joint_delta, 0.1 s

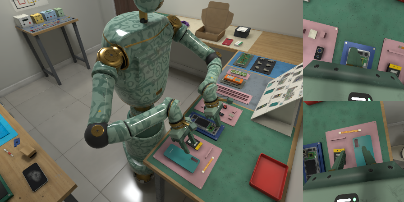R joints 64 54 -77 126 67 -95 -81, 472 -211 79, 50 2 -87, 4 -100 0, 50. L joints 66 16 -81 96 66 -104 -70, 517 22 36, 46 -1 -89, 0 -100 1, 0. Torso joints 324. Base. Camera 629 -642 752, -48 57 -67, 79 61 -4

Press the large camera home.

R500500500499500501499500 L493498496489486515492501 B500500500
